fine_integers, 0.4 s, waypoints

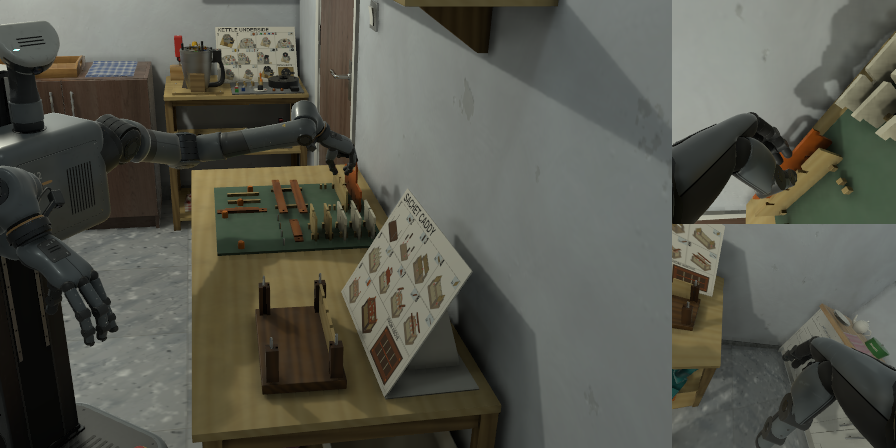R 534 -336 274, 0 0 -100, 100 0 0, 96, tips 17 -13 122, 29 106 123, 6 107 125, -18 107 121. L 353 826 133, -16 30 -94, -76 -64 -7, 17, tips 17 -30 123, 25 -63 124, 6 -64 125, -13 -40 66. Base. Camera 1363 -1011 879, -45 80 -40, 87 49 2
53432,-33564,27390,-22211,-22211,-6,9600,1683,-1271,12193,2906,10596,12350,560,10700,12461,-1797,10679,12108,35300,82575,13291,-26436,12152,4052,1663,1715,-3036,12330,2500,-6339,12447,560,-6359,12491,-1312,-4027,6625,0,0,0

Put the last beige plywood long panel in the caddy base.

53457,-33567,27342,-22206,-22214,8,9600,1682,-1267,12195,2905,10594,12350,560,10698,12462,-1797,10676,12109,33094,86953,10404,-26368,12093,4115,1687,1673,-2992,12382,2468,-6327,12442,560,-6415,12437,-1332,-4043,6619,1,0,-5
